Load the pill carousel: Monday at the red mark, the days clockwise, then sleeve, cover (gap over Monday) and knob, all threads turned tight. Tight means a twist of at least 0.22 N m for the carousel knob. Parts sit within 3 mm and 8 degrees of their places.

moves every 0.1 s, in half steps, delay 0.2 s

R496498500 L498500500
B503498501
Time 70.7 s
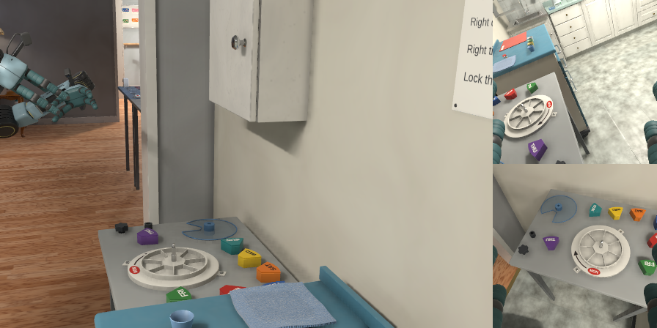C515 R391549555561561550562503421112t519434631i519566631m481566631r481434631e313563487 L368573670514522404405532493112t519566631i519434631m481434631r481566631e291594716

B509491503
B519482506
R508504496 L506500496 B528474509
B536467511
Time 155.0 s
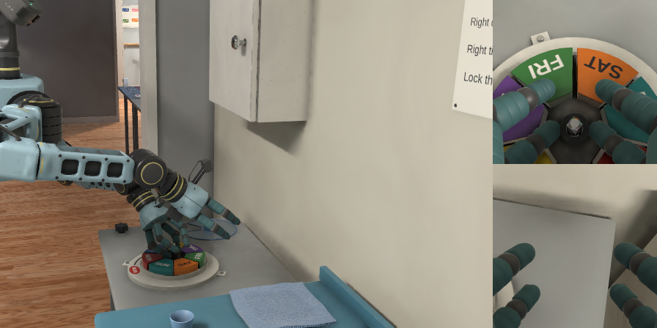C515 R489610530565564541553500416058t519463631i519537631m481537631r481463631e385560475 L459647577560571463448500415029t519523631i519477631m481480629r481520629e368614648

Lm500498501r500502501
L496494501r500501501
L496474501e509492505
L495448505e512490512
L481428532498498500500e503494535
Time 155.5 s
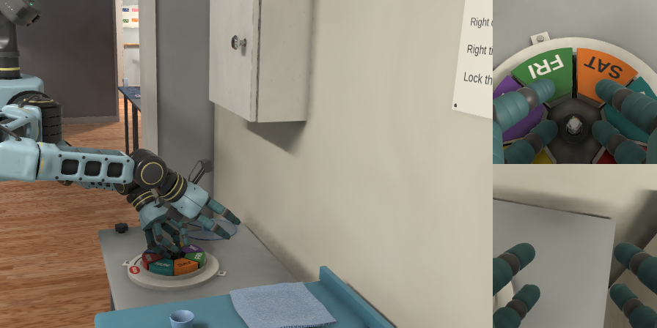C515 R489610530565564541553500416058t519463631i519537631m481537631r481463631e385560475 L458646577560571463448500415029t519523631i519477631m481478631r481522631e368614649

L464422566e485502561
L447434604498496500500e459510589
L433452632498494498500e436514606
L425466647498492498500e417514613
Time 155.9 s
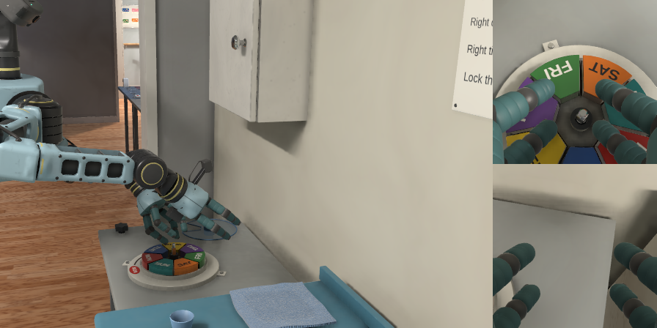C515 R489610529565564541554500416058t519463631i519537631m481537631r481463631e385560475 L453634587561570463449499414029t519523631i519477631m481478631r481522631e367614657

L421474654500490498500e405508616
L419478656500490498500e395498612
L419478656500490498500e387486609
L419478656498488498500e378472604
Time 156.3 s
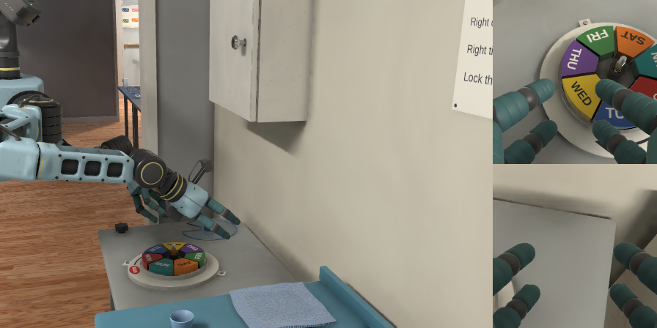C515 R489610530565564541554500416058t519463631i519537631m481537631r481463631e385560475 L443631608563569465453499412029t519523631i519477631m481478631r481522631e353615674

L419478656499488496500e373458599
L419478656499488496500e365442594
L419478656501488496500
L417476656501488496500
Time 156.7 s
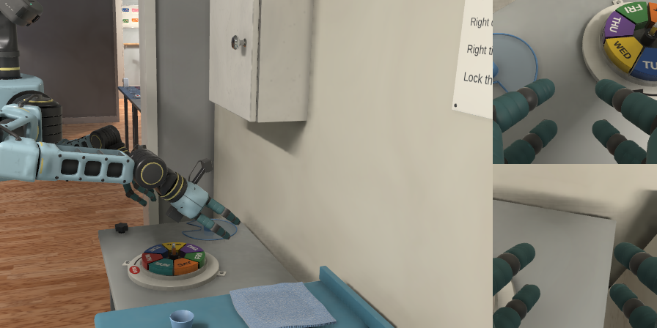C515 R489610530565564541554500416058t519463631i519537631m481537631r481463631e385560475 L430627635567567469459499409029t519523631i519477631m481478631r481522631e333610690

L417478656500488498500
L417478656500488498500
L417478656500488498500
L417476654499490496500
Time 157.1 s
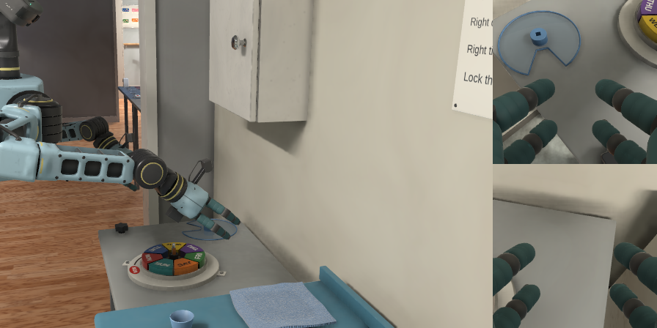C515 R489610530565564541554500416058t519463631i519537631m481537631r481463631e385560475 L419624656570566473464499407029t519523631i519477631m481478631r481522631e311595702

L418476652499490496500
L420476650499490496500
L425474647500490498500e449324479
L435476632502490498500e460382470
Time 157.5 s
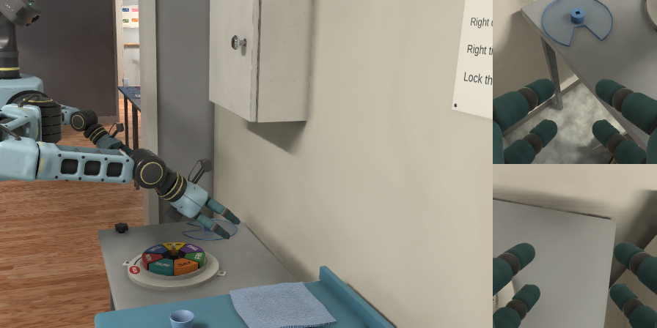C515 R489610530565564541554500416058t519463631i519537631m481537631r481463631e385560475 L405621682572565475468498405029t519523631i519477631m481478631r481522631e295564705

L448478608503490496500
L466486568
L481492536
R498498500
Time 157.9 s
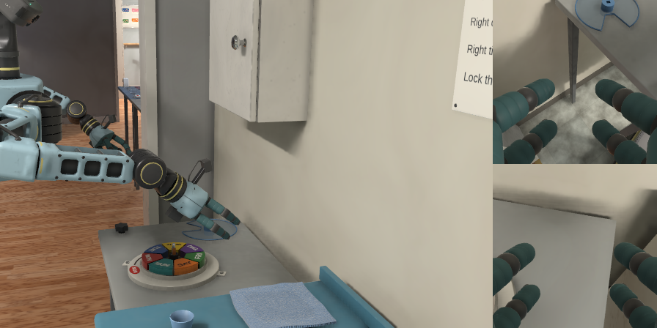C515 R489610530565564541554500416058t519463631i519537631m481537631r481463631e385560475 L398618697574564479473499404029t519523631i519477631m481478631r481522631e289549701

hold
hold
hold
R498500500 L498500498
R498510500e500506500 L498510498e500508500
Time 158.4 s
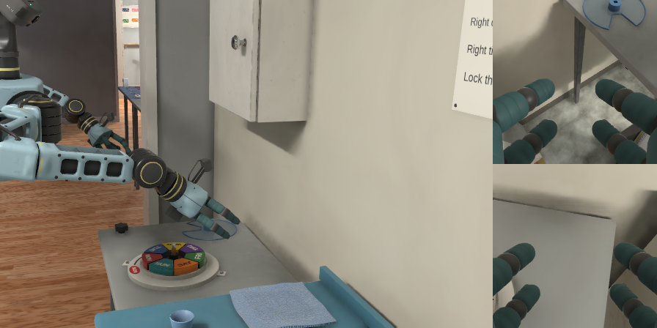C515 R489610530565564541553500416058t519463631i519537631m481537631r481463631e385560475 L397618699574564479473500404029t519523631i519477631m481478631r481522631e289548701

R498524500e500520500 L498526498e500524500
R498538500e500536500 L498540500e500540500
R498542500e500542500 L498542500e500544500
R498534500e500534500 L498532500e500534500
hold
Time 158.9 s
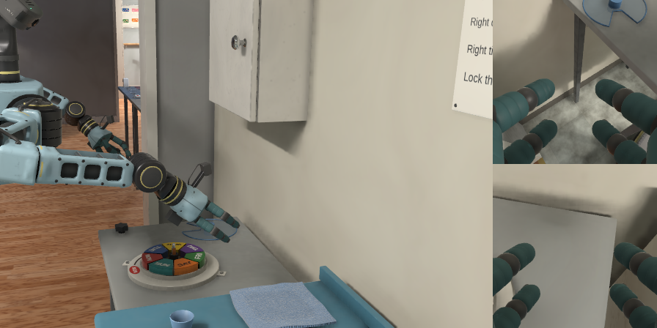C515 R489613530565564541553500416058t519463631i519537631m481537631r481463631e385564475 L397622699574564479473500404029t519523631i519477631m481478631r481522631e289553701

hold
hold
hold
R499500504t500501499i500499500m500499500r500501500
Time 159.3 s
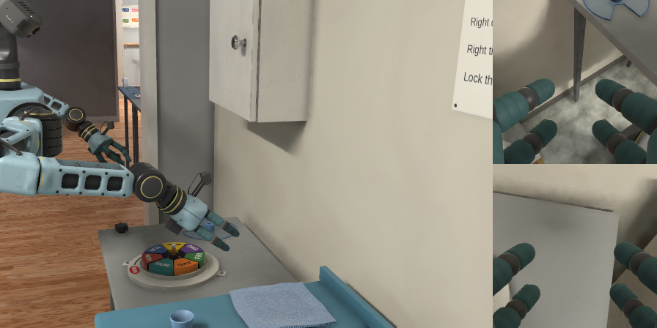C515 R489617530565564541553500415058t519463631i519537631m481537631r481463631e385566475 L397625699574564479473500404029t519523631i519477631m481478631r481522631e288555701

R496504528500496500500t500505499i500495500m500495500r500505500
R494508560500492500500t500505500
R487516603500484502500t500501500i500499500m500499500r500501500
R484520639500476502500t500506500i500491499m500491499r500509499e582512504
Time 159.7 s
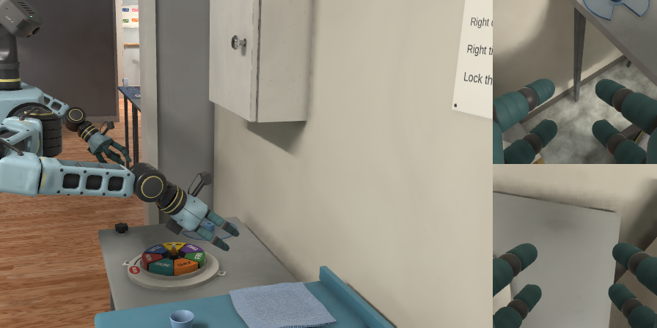C515 R489617533564564542555500416051t519467631i519534631m481534631r481466631e387566475 L397625699574564479473500404029t519523631i519477631m481478631r481522631e289555701

R481524663500468502500t500501500i500499500m500499500r500501500e604518511 Le498504500
R479526673498464502500t500507499i500490499m500490499r500509499e620520521
R479526675498462502500t500499500i500501500m500502500r500499500e633514533
R479526677497460504500r500498501e645510549
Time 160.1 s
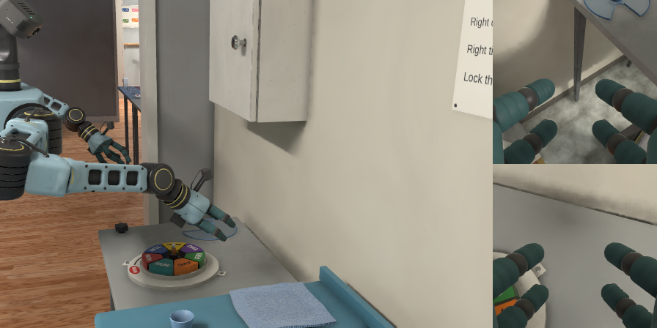C515 R486622559556565551568500427040t519472630i519528631m481527630r481472630e401568477 L397625699574564479473500404029t519523631i519477631m481478631r481522631e288556701

R479526677497458504500
R479526679497456504500
R479526679498454502500
R477526678498454502500
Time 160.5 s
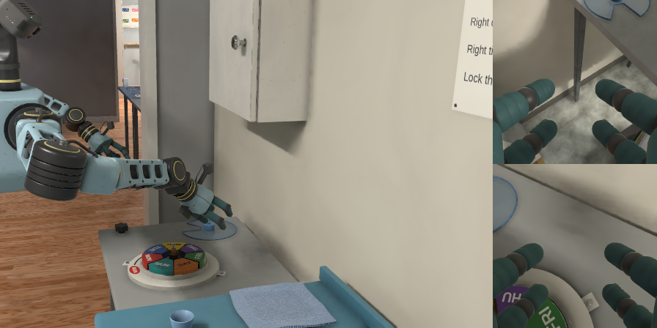C515 R483626587542567561582500443045t519469631i519530631m481531631r481469631e424569485 L397625699574564479473500404029t519523631i519477631m481478631r481522631e288556701

R477526678498454502500e623504629
R477526678498456502500e611504643
R479526679498458502500e597502655
R479528679498460500500e580506663
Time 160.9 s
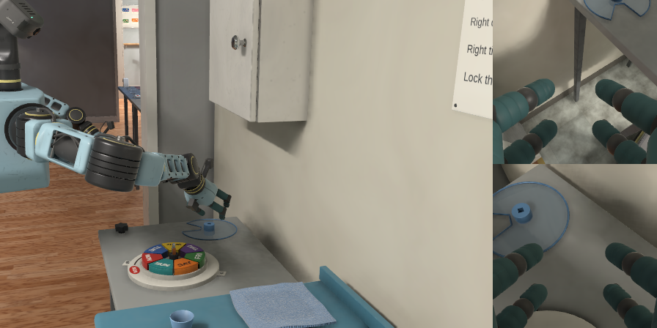C515 R480630615525569568594500465045t519469631i519530631m481531631r481469631e444570504 L397625699574564479473500404029t519523631i519477631m481478631r481522631e288556701

R479540673498464500500e561512664
R481554661498468500500
R483560631498476500500
R488556597500484500500
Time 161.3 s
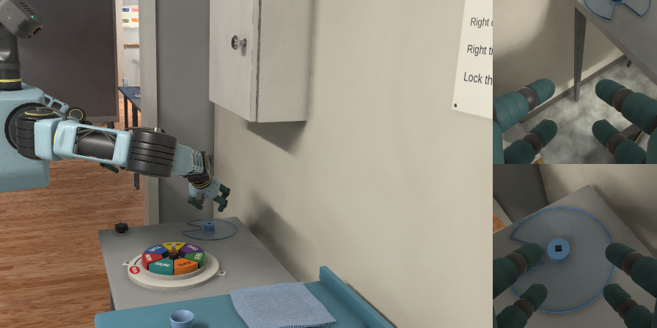C515 R477636639513570570598501482045t519469631i519530631m481531631r481469631e455572529 L397625699574564479473500404029t519523631i519477631m481478631r481522631e288556701

R492540557
R496522528502496498500
hold
hold
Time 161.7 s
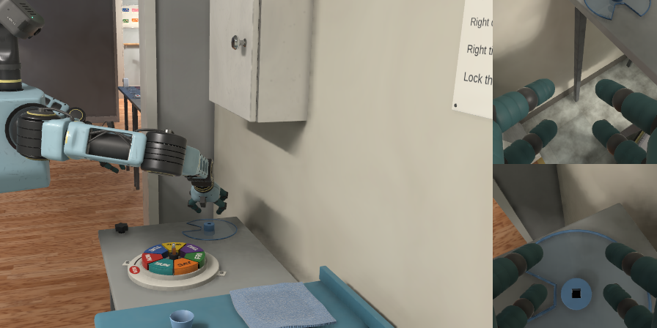C515 R475644652507571571599500489045t519469631i519530631m481531631r481469631e456576542 L397625699574564479473500404029t519523631i519477631m481478631r481522631e288556700

R501500496500500500500
hold
hold
hold
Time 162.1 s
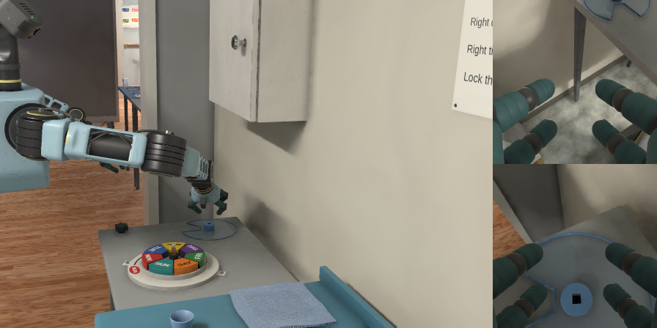C515 R475644652507570571599500489045t519469631i519530631m481531631r481469631e456577543 L397625699574564479473500404029t519523631i519477631m481478631r481522631e288556701

R501524496500498500500
R501546494
R499562494
R501558496
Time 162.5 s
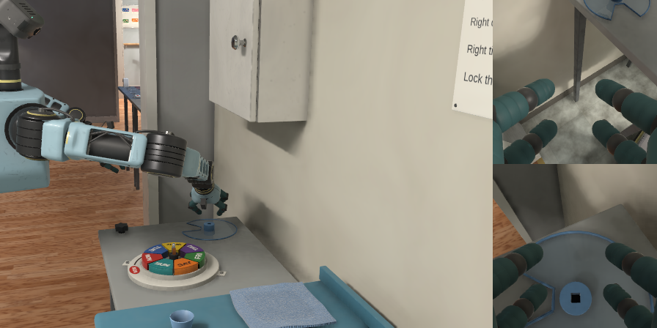C515 R475647651507571571599500490045t519469631i519530631m481531631r481469631e456578543 L397625699574564479473500404029t519523631i519477631m481478631r481522631e288556701

R498540498
hold
hold
hold
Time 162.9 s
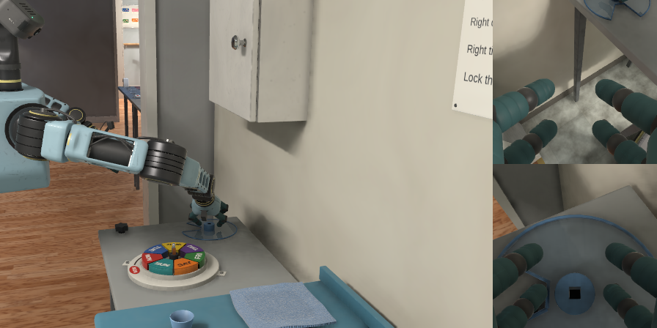C515 R475654651507571571600500490045t519469631i519530631m481531631r481469631e455582545 L397625699574564479473500404029t519523631i519477631m481478631r481522631e288556701

hold
hold
hold
R499500496
R499500494
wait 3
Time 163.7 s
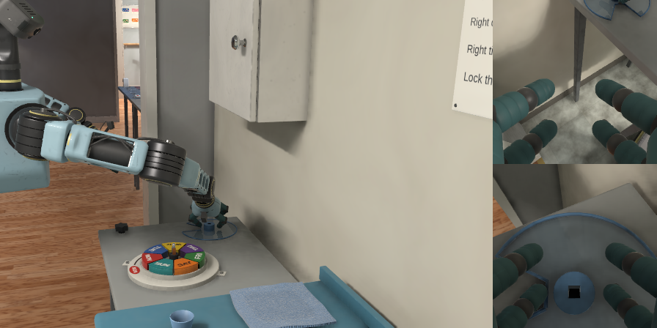C515 R475654651507571571600500490045t519469631i519530631m481531631r481469631e455582545 L397625699574564479473499404029t519523631i519477631m481478631r481522631e288556701

hold
R500498498t500505501i500496501m500490501r500505500
hold
Rt500505500i500495500m500495500r500505500
Rt500506500i500495500m500497500r500506500
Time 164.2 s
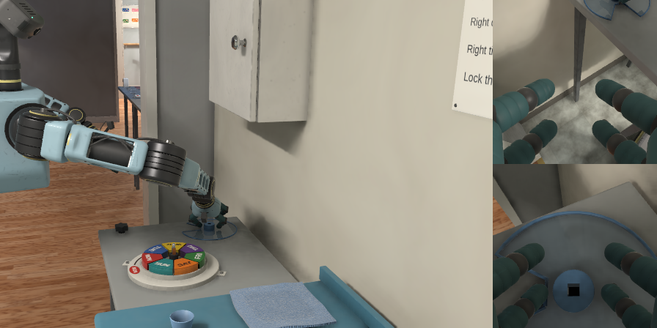C515 R476654651507571571600500490039t519472632i519528631m481525631r481472631e455582545 L397625699574564479473500404029t519523631i519477631m481478631r481522631e288556701

Rt500502499i500498499m500498499r500502499
Rt500506498i500491497m500489497r500509497
Rt500510497i500484495m500481494r500517495
R498494498t500512496i500481494m500478492r500521493
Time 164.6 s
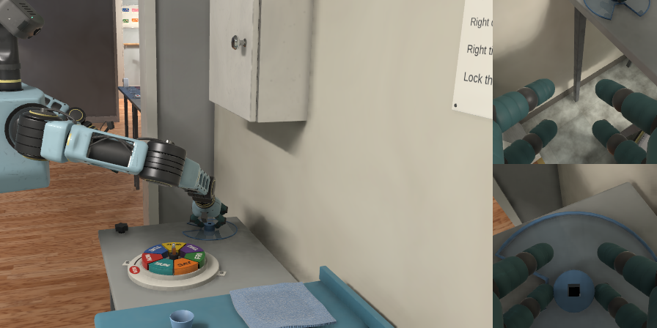C515 R476654651507571571600500490025t519479630i519521630m481521631r481476631e455582545 L397625699574564479473499404029t519523631i519477631m481478631r481522631e288556701

R498474498i500488496m500480493r500519494
R497448495500498500500t500493503i500510504m500501501r500502501
R495412481500494500500m500502501r500503501
R487388462500490500500r500504500
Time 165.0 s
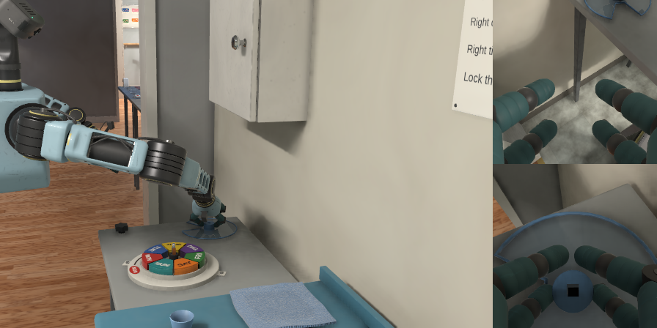C515 R476650651507571571600500491013t519484629i519513628m481522631r481476631e456581544 L397625699574564479473499404029t519523631i519477631m481478631r481522631e288556701

R480386428500484500500
R472400397500478500500m500498499r500504499e486454387
R464426370500472500500r500504499
R460448353500468500500m500497499r500504499
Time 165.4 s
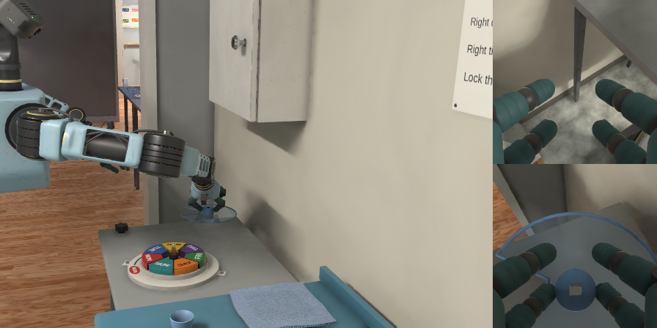C515 R474636642502571571600500497026t519479631i519521631m481524632r481477632e456574532 L397625699574564479473499404029t519523631i519477631m481478631r481522631e288556701

R457470344500466500500r500504499
R456484342500466500500m500496499r500504499
R456492340500466502500
R456496340500466502500m500495498
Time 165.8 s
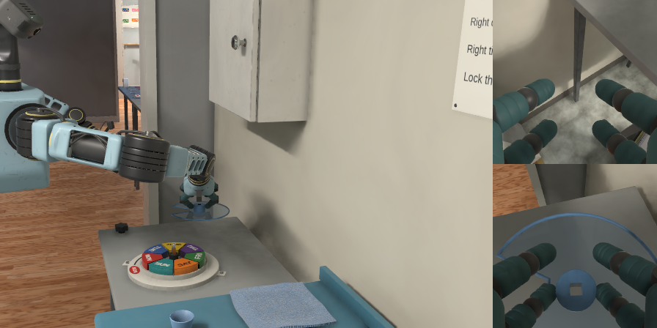C515 R468629619492571570599499513026t519479631i519521631m481524632r481478631e448572510 L397625699574564479473499404029t519523631i519477631m481478631r481522631e288556701

R456498340500468502500r500505499
R456500344500472502500m500494498
R459506361500476502500
R466516384500482502500r500505498
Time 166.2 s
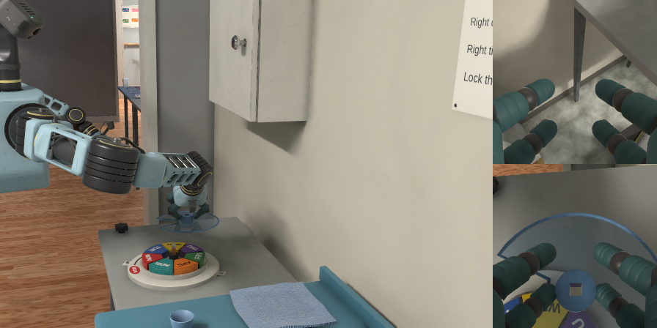C515 R461629595480571568596500528026t519479631i519521631m481523631r481477632e435571493 L397625699574564479473499404029t519523631i519477631m481478631r481522631e288556701

R476526424m500494499
R486534458m500493499r500506498
R494526483
R497516492
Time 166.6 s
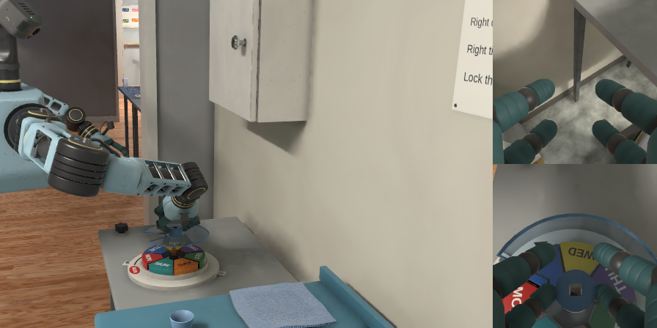C515 R457633580475571566593500536026t519479631i519521631m481523631r481477631e426569487 L397625699574564479473500404029t519523631i519477631m481478631r481522631e288556701

R499506496m500493498
hold
Rm500492498
Rr500507498
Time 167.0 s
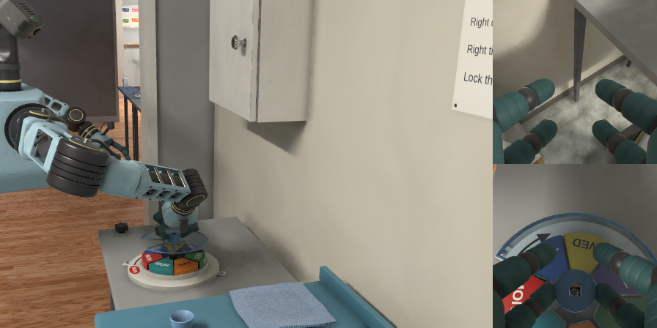C515 R457634580474571566593501536026t519479631i519521631m481523631r481477631e426569487 L397625699574564479473500404029t519523631i519477631m481478631r481522631e288556701

R498500500
R498508500502500498500m500492498
R496516499504502499500
R496522497506502499500m500491498r500508498
R496526497506502499500e502506502
